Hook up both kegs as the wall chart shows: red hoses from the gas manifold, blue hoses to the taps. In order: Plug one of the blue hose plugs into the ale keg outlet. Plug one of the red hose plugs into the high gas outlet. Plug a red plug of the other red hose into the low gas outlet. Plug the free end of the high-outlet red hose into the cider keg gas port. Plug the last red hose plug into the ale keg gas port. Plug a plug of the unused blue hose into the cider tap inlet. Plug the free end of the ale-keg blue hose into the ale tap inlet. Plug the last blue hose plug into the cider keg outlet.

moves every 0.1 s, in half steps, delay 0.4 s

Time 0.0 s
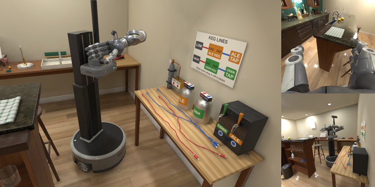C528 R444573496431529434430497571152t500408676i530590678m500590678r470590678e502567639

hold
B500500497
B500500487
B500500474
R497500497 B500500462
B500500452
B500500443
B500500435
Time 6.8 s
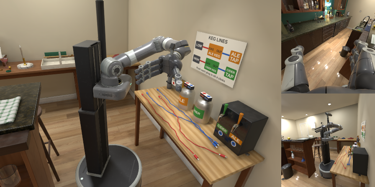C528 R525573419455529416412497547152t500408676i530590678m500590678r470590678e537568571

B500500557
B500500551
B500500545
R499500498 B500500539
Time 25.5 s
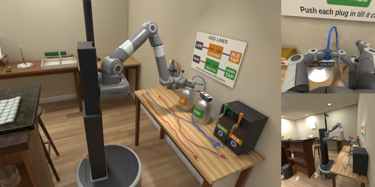C528 R618650589591522535537499407007t500482657i530594676m500513660r470594676e519544583

R499520498
R499522498
R497526497
R497522497
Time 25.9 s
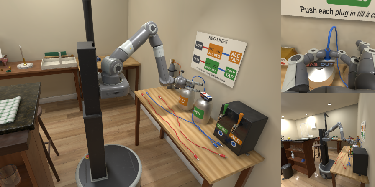C528 R618650589591522536537499407007t500482657i530594676m500513660r470594676e519545584

R497526497
hold
R497520499
R499508498
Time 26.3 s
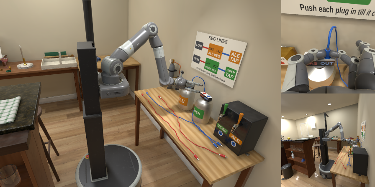C528 R618652589591521536537499407007t500482657i530594676m500513660r470594676e520547584

R499502498
hold
hold
R500500500
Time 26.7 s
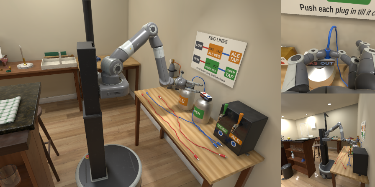C528 R618652589591522536537499407007t500482657i530594676m500513660r470594676e520547584

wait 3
Rt500515491m500476484
R499502498t500504498m500493497
Rt500499500m500501500
Rt500498500m500502500
Rt500497500m500503500
Rt500495500i500504498m500506500r500504498
Rt500491500i500517491m500510499r500515493
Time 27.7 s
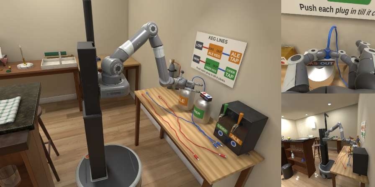C528 R618652589591522535537499407007t500482658i530594676m500513660r470594676e520546584

Rt500493500i500520489m500507499r500522488
Rt500498500i500517490r500519488
Ri500513491r500515489
Ri500511492r500510492
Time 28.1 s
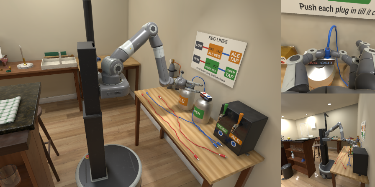C528 R618652589591523535537499407013t500479658i530594676m500516661r470594676e520546584

Rm500499500
R499498498i500504496r500505496
R494496496i500502498r500506495
R489494493r500507494
